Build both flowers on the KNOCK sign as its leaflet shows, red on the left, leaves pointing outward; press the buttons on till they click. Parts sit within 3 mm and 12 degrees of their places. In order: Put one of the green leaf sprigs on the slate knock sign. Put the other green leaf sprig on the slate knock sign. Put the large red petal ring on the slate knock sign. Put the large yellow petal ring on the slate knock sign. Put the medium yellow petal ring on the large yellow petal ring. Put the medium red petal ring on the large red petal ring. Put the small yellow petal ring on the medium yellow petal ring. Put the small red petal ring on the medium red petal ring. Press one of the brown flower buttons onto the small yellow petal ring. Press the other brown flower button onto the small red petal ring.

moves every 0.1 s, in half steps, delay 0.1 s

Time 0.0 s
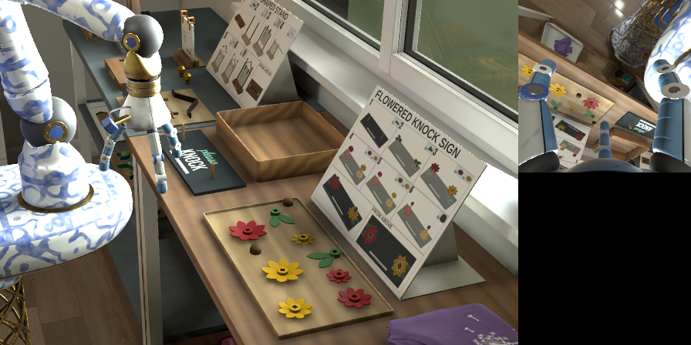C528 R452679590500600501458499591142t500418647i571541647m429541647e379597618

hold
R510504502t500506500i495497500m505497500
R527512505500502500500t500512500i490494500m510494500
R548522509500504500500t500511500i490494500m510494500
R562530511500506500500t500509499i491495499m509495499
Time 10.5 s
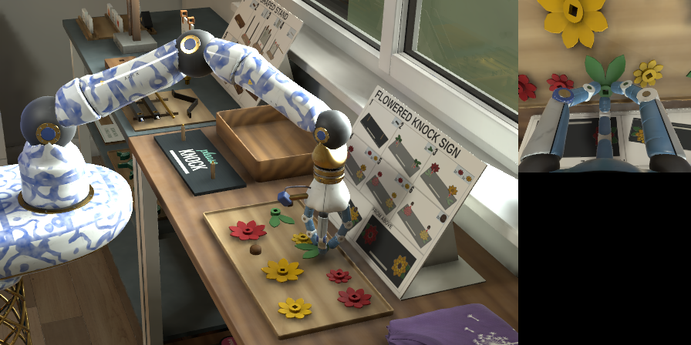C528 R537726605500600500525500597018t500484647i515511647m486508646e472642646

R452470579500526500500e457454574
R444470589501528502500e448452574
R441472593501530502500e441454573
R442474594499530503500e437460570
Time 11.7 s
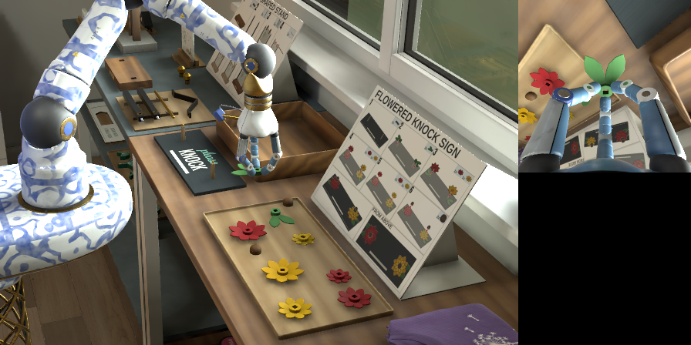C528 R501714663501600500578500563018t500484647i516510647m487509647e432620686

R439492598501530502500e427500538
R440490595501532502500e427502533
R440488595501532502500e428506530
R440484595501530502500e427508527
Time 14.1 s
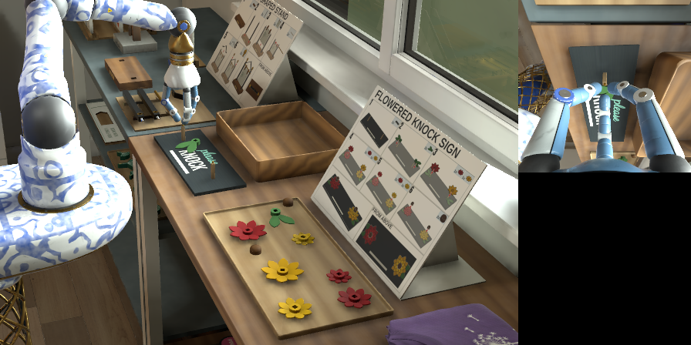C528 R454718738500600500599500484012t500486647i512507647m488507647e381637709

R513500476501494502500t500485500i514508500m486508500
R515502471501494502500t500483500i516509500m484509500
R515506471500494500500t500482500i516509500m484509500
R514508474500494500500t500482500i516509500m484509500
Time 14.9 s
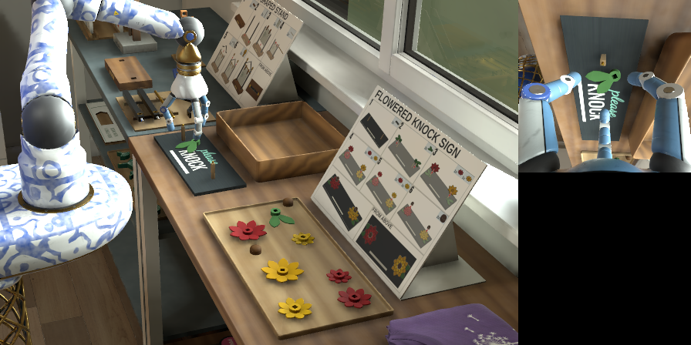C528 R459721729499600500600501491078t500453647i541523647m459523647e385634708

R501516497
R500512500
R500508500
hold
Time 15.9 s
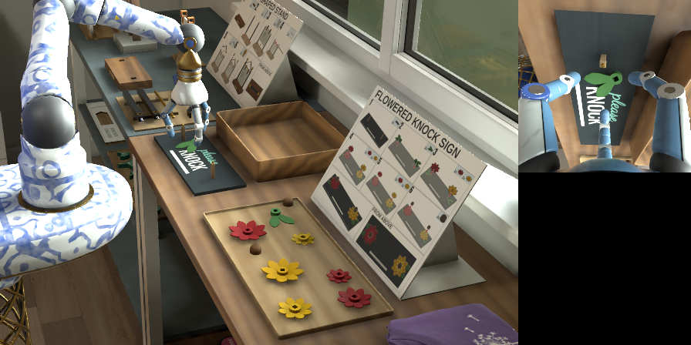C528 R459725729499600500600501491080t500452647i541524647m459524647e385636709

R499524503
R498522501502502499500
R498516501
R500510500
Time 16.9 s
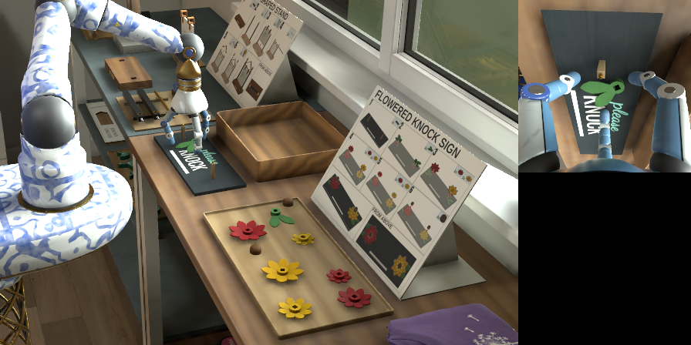C528 R459731730500600501599501489080t500452647i541524647m459524647e386639711

Rt500512500i490494500m510494500
Rt500512500i490494500m510494500
Rt500506500i491495500m510494500
Rt500501500i499500500m501499500
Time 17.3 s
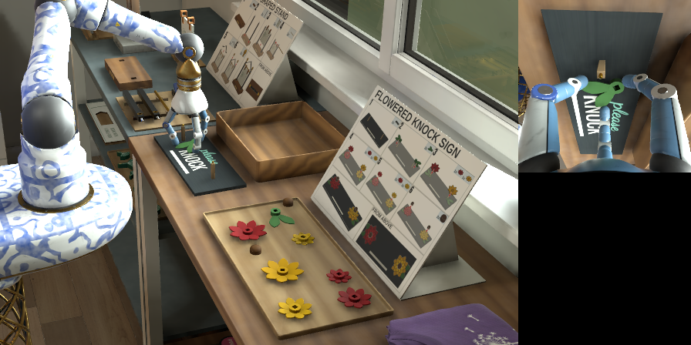C528 R459731730500600501599501489059t500464647i532519647m466519647e386639711

R500502500t500504499i496498499m504498499
Rt500506498i493496498m506497498
hold
Rm506496498
Ri494497498
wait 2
R499496498
R499490498
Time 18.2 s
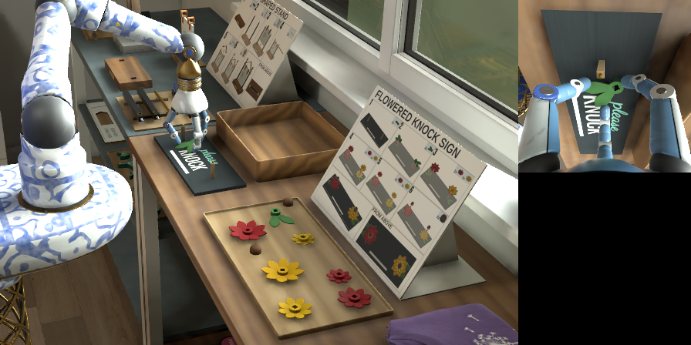C528 R459731730499600501599501489053t500468645i531518646m469518646e386639711

R500482500t500503500i494496499m505497500e492498497
R500476500t500503500m504497500
R500474500t500503500i497498500m503498500
R500474500t500498501i502501501m499500501
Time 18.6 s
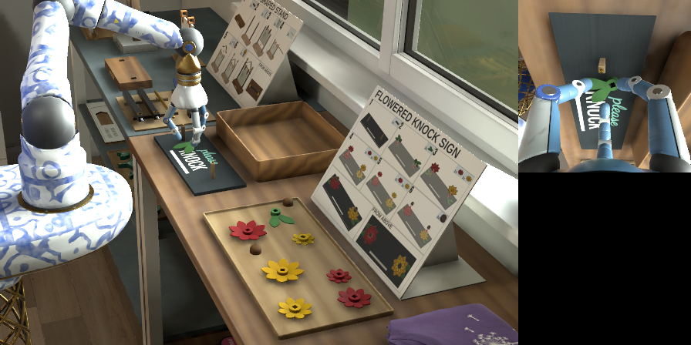C528 R459727730499600501599501489043t500471645i525514645m474515645e385638710

R502484499m499501501
R502494499
Ri501501501
hold
R504502505500502500500
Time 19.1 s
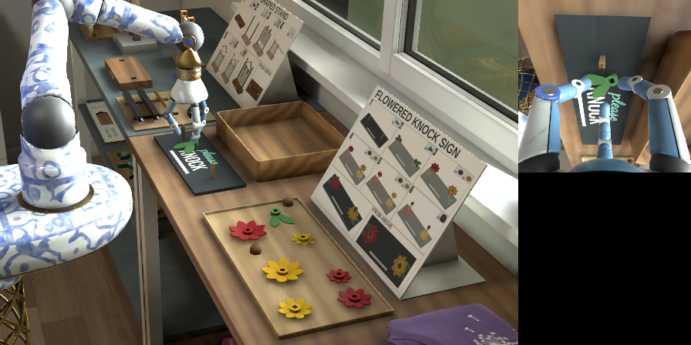C528 R459724730499600501599501489046t500469646i527515646m474515646e385636709

R510506513
R514510516498502501500
R511512515497504499500
R507514510
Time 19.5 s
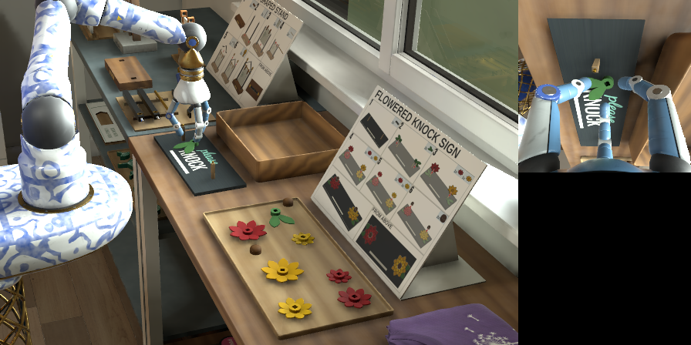C528 R461725732499600500599501488046t500469646i527516647m474515646e387638710

R504516505
R503518501
R500518500
R500514500
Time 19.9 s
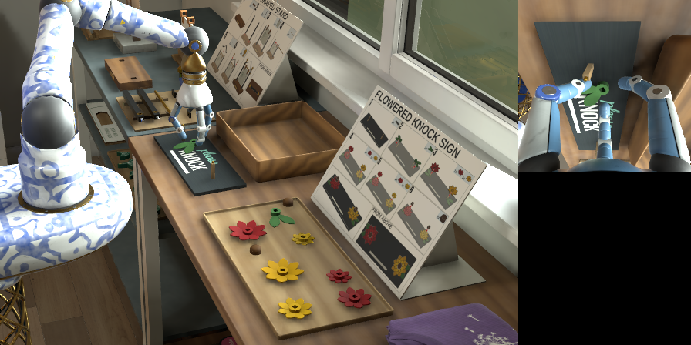C528 R462729733500600500599500486046t500469646i527516647m474515646e388640712

R500510500
hold
hold
Rt500501500i498499500m501499500
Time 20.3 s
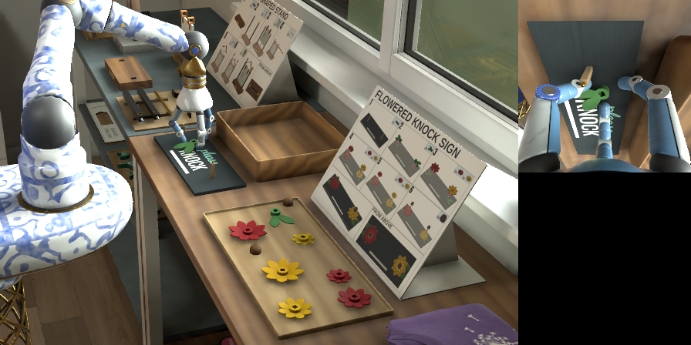C528 R462731733500600500599500486046t500469646i527516647m474515646e388641712

Rt500507500i494496500m506497500
Rt500511500i489494500m510494500
Rt500511500i489494500m510494500
Rt500512500i489494500m510494500
Rt500504500i496498499m503498500
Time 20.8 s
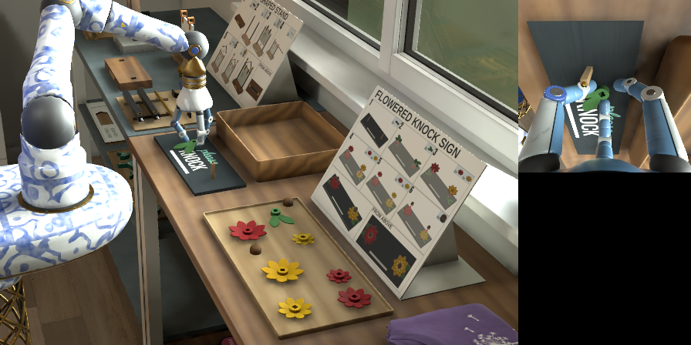C528 R462731733500600500599500486027t500479646i519511647m481511647e388641712

Rt500503498i496498497m505497497
R500502500i497498497m504496496
Rt500506498i495497498m507494497
Rm505494498
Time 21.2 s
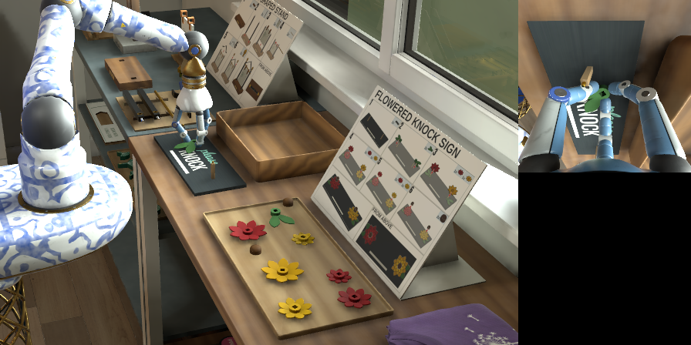C528 R462731733500600500599500486019t500481646i513508645m485511646e388641712

hold
hold
hold
R499496498
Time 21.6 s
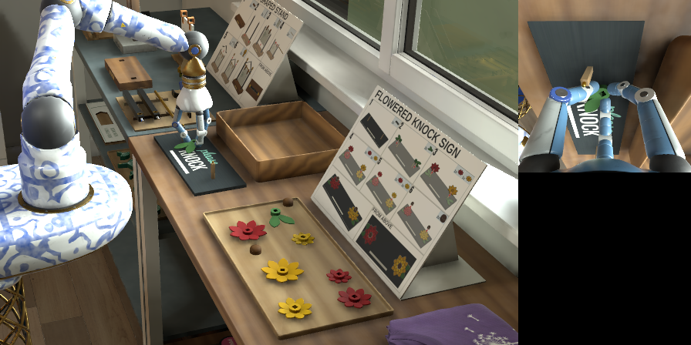C528 R462731733500600500599500486018t500482647i511507645m485510647e388641712

R499490498
R499482498
R499476498e496492495
R501470497m505493497e496490495
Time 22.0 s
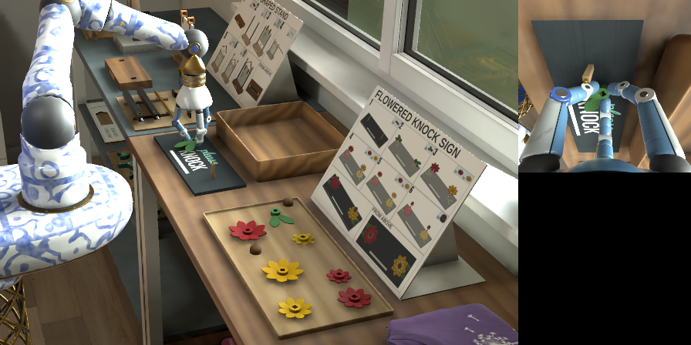C528 R462729733500600500599500486018t500482647i511507645m484510647e388640711

R501468497e495488494
R500474496e497488493
R501480497e498492495
R500488500
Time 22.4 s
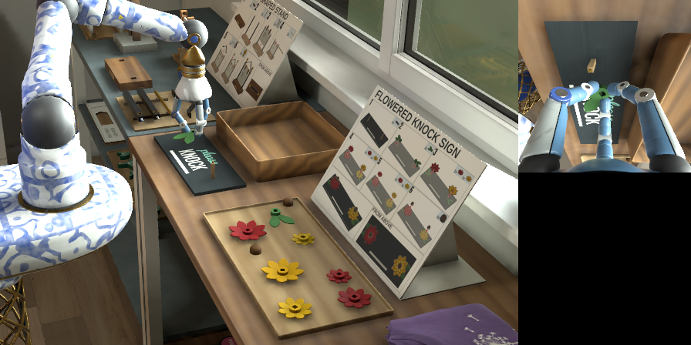C528 R462723732500600500599500487018t500482647i511507645m484510647e387638710

hold
hold
hold
R499492498505498498500
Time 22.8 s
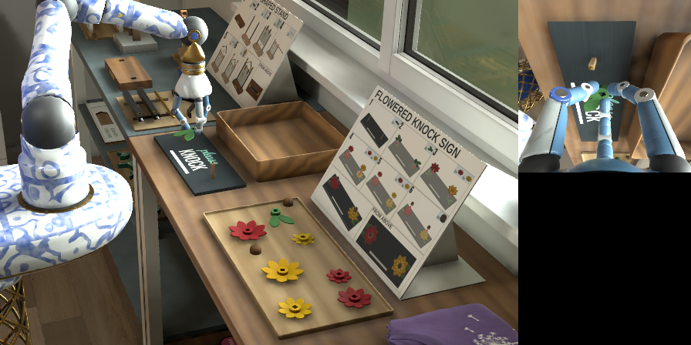C528 R462721732500600500599500486018t500482647i511507645m484510647e387637710

R498484496511494495500
R495478494517490490500
R495478494522488486500
R492480493525488482500
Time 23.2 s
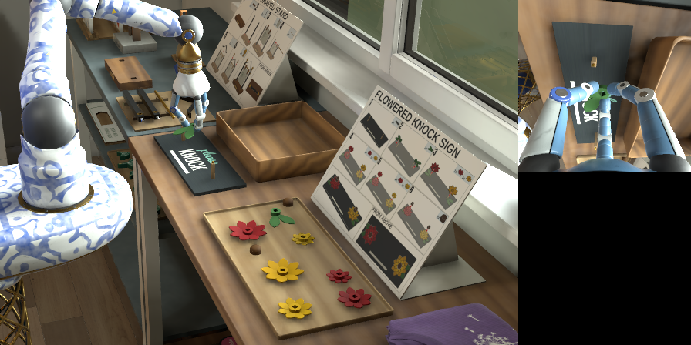C528 R461718732505599510600496492018t500482647i511507645m484510647e384633707

R492482493526486484500e471458460
R494484492527484483500
R494488492528484485500
R493492490528486485500
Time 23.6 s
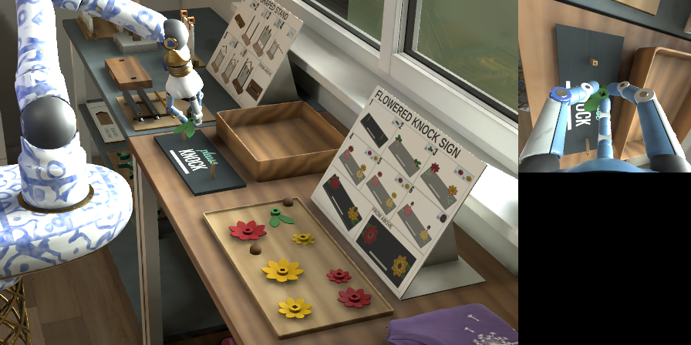C528 R460715731515594530599484500018t500482647i511507645m484510647e379623698

R494494492529486487500
R494496492530484489500e521464464
R493498490530484489500e525476478
R494500492530484489500e527488492
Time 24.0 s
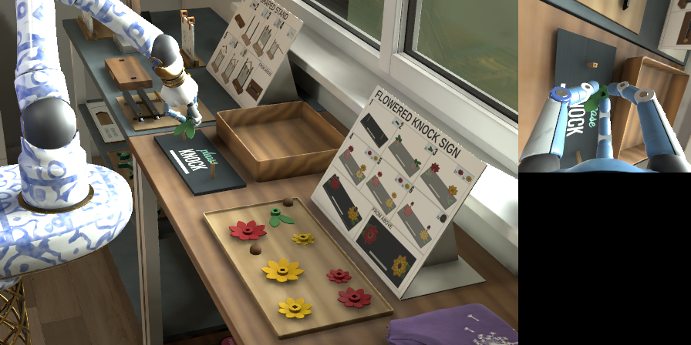C528 R459714729519584551597475506018t500482647i511507645m484510647e381613689

R496502491533484490500e532500507
R496504491533484491500t500506497i499499499
R496504491532484492500
R496504491532484492500
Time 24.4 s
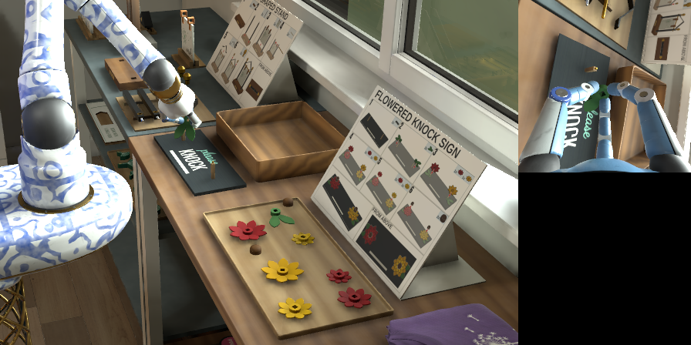C528 R457714728518569571593466510018t500482647i511507645m484510647e388613689

R497506493532484494500
R497506493533484496500
R497508493534484498500
R497508493534484498500
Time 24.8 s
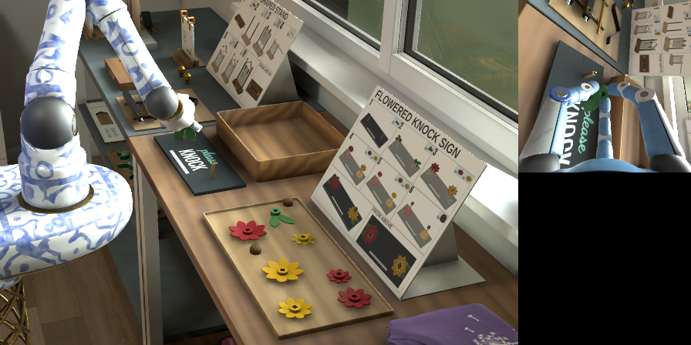C528 R457714727512549586590459511018t500482647i511507645m484510647e401620697

R498510495533482500500e599560525
R500510496533482500500e605556509
R501508497533484500500e601552496
R499508498531490501500e591546487
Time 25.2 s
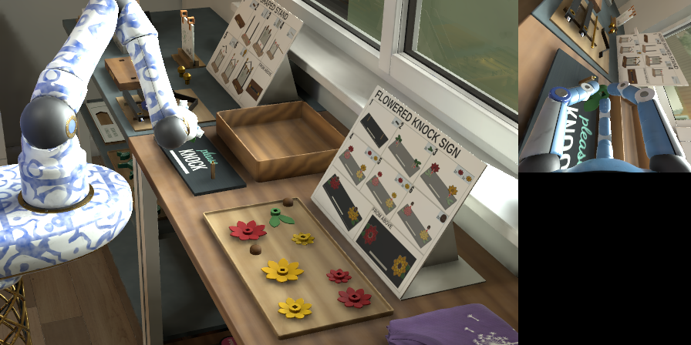C528 R456715726503528596588454511018t500482647i511507645m484510647e420631702

R499508498528494503500e578540484
R501506497523498503500e562530483
R499504498516500501500e545520482
R500502500509500500500
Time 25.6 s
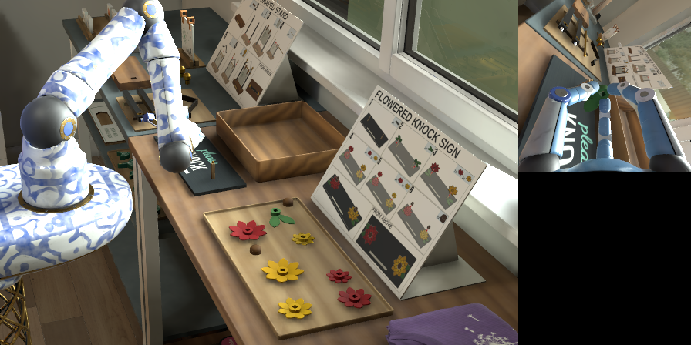C528 R456716726500509600589454505018t500482647i511507645m484510647e437639699

hold
R500500500500498500500
hold
hold
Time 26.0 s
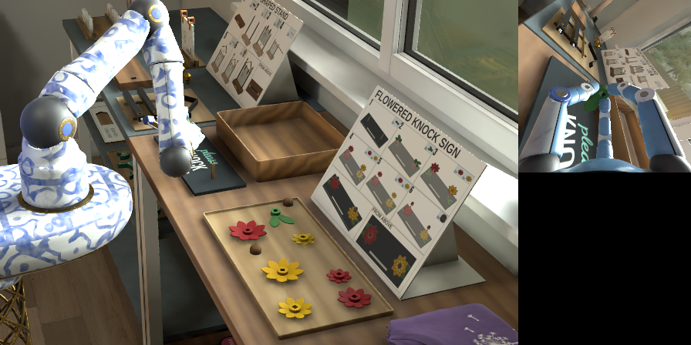C528 R456716726499507600588453504018t500482647i511507645m484510647e440640698

R500508500e509504496
R500514500e517508490
R500516500e519510489
R499514498e519508489
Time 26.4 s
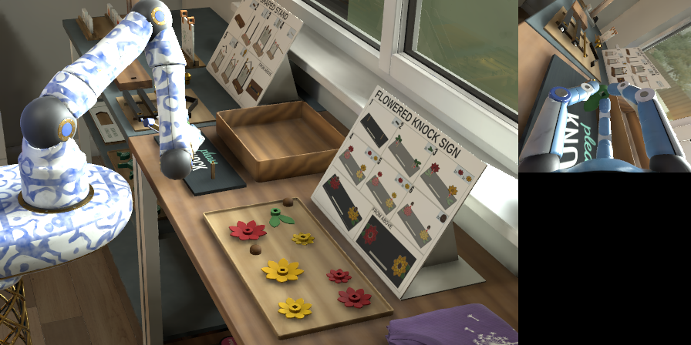C528 R456718726499507600588454504018t500482647i511507645m484510647e442641697

R499510498e517504488
R502506495e516500486
R501502493e515498484
R500500491e513496485
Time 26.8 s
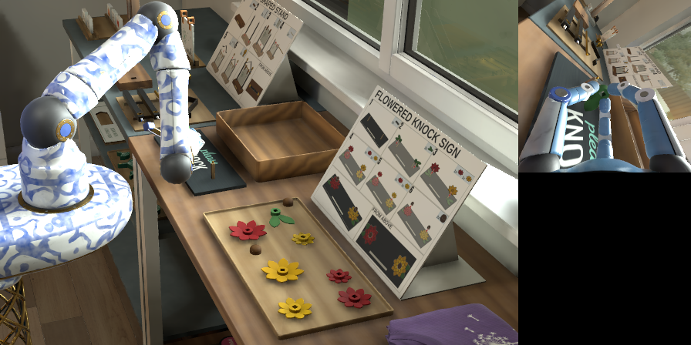C528 R456720726499507600588454504018t500482647i511507645m484510647e445642694

Re508498490
hold
hold
Rt500498500i499500500m499501500
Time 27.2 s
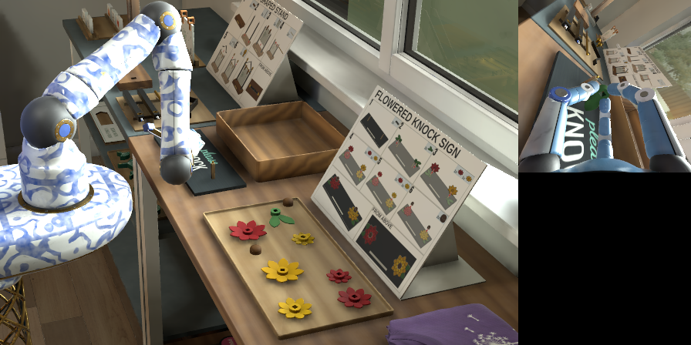C528 R456720725499507600588454504018t500482647i511507645m484510647e447641692

Ri499500500
Ri499500500m498501500
Rt500498500i500500499m498500500
hold
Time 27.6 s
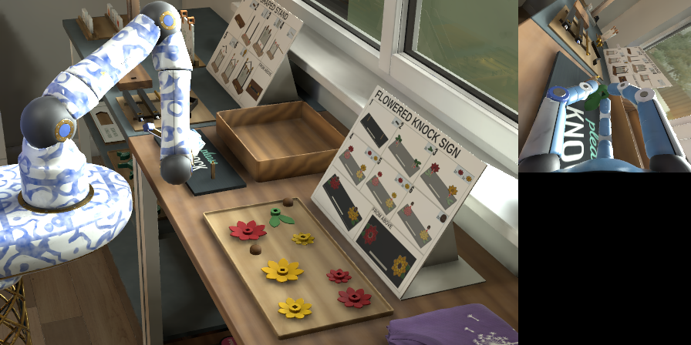C528 R456720725499507600588454504021t500480647i511507645m483511647e447641692

Rt500498500m498500500
Rt500498500i500500501m498501500
Rt500498500i500500501
Rt500498499
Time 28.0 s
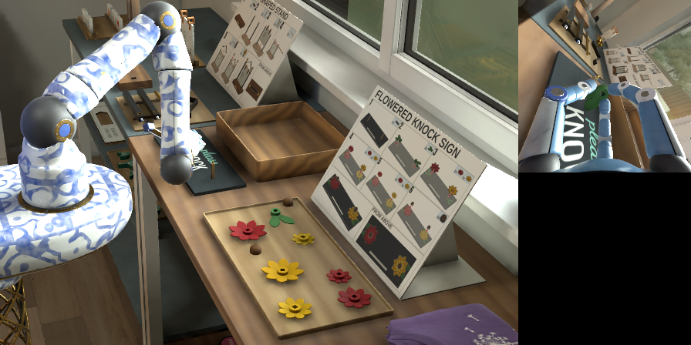C528 R456720725499507600588454504024t500477647i512507645m481512647e447641692

Rt500498500m499501500
Rt500498500m499501500
Rt500497500
R501500497m499501500
R501500493t500497500m498501500
R501500488e515500484
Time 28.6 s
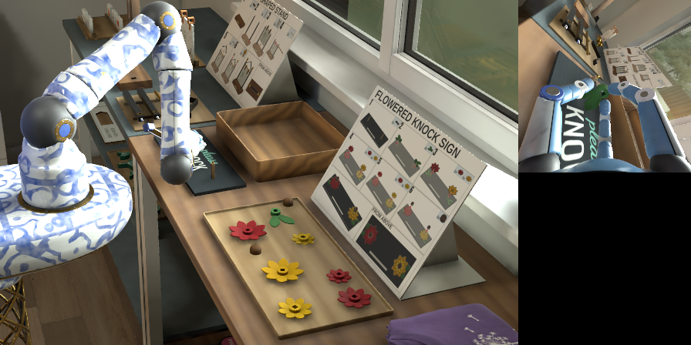C528 R456720725499507600588454504028t500473647i512507645m479513647e447641692

R500502485e521500477
R502502479t500499500m498501500e522502477
R500502476e521502479
R499502474e522504477
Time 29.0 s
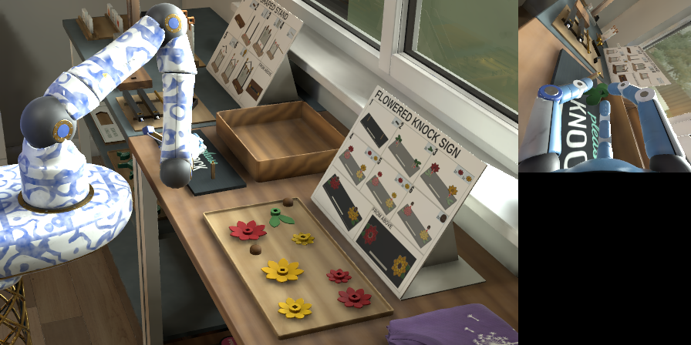C528 R456721721499507600589454504031t500471647i512507645m477514647e451641689

R501502473e521504477
R503500472t500501500e520502476
R501496473e519498474
R500494476e516494473
